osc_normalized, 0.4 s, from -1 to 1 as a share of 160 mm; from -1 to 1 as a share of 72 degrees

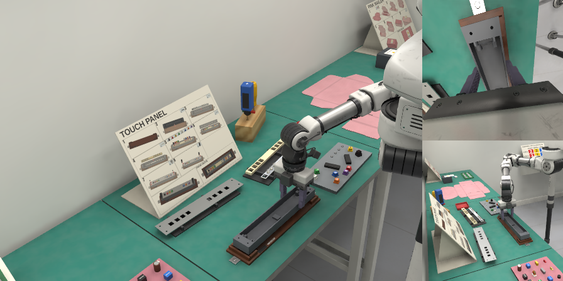R 549 -22 45, 0 0 -100, -100 0 0, 55. Base. Camera -48 893 919, 61 -60 -52, -73 -69 -6

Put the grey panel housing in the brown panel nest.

[0.004, -0.001, -0.077, 0.003, 0.000, 0.000, 0.17, 0.000, 0.000, 0.000]
